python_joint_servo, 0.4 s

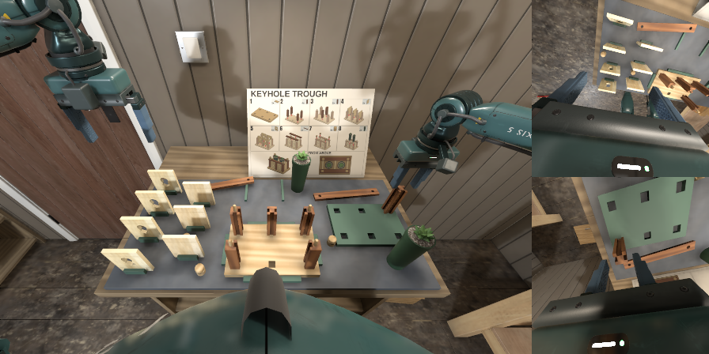R joints 90 60 -98 87 -90 82 28, 497 -365 148, 0 0 -100, 0 100 0, 43. L joints 106 54 -91 93 -79 102 -140, 475 295 310, -1 0 -100, 0 -100 0, 110. Torso joints 445. Base. Head 0 45. Camera 111 0 556, 71 0 -71, 0 -100 0
right.servo_j([1.568, 1.040, -1.706, 1.525, -1.563, 1.430, 0.483])
right.gripper.move(0.043)
left.servo_j([1.855, 0.946, -1.592, 1.629, -1.385, 1.775, -2.440])
left.gripper.move(0.110)
torso.move(0.445)
base.move(0.000, 0.000, 0.000)
head.move(0.002, 0.785)

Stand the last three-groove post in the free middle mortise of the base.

right.servo_j([1.511, 1.029, -1.723, 1.516, -1.596, 1.367, 0.491])
